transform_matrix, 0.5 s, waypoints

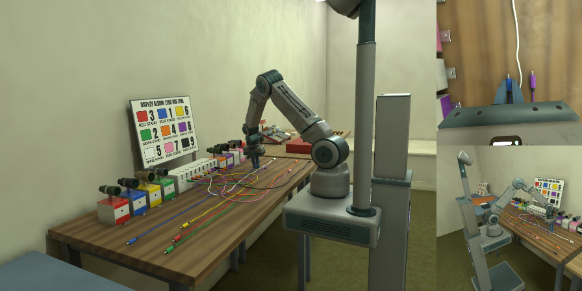R 525 -296 14, 1 -25 -97, -100 -5 0, 11. Base. Camera -228 1177 440, 55 -81 -18, -83 -55 -5
matrix: 0.046 -0.999 0.009 0.525 -0.966 -0.047 -0.254 -0.296 0.254 0.003 -0.967 0.014; gripper: 0.011
base: 0.000 0.000 0.000

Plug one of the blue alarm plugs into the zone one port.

matrix: 0.046 -0.999 0.007 0.525 -0.966 -0.046 -0.254 -0.296 0.254 0.005 -0.967 0.070; gripper: 0.000
